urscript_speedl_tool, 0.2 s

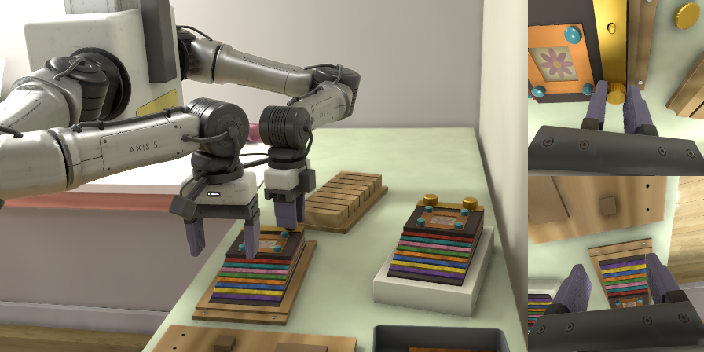R -80 379 876, 0 100 0, -97 0 23, 70. L 20 451 1148, 0 100 0, 45 0 89, 24. Base. Camera 524, -2 30 95, 100 6 0

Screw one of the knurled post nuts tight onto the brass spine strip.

speedl(in_tool([0.000, 0.000, 0.000, 0.00, 0.00, 0.00]), a=5) # right
rq_move(64) # right
speedl(in_tool([0.000, 0.000, 0.000, 0.00, -0.01, 2.02]), a=5) # left
rq_move(255) # left
set_base([0.000, 0.000, 0.00])
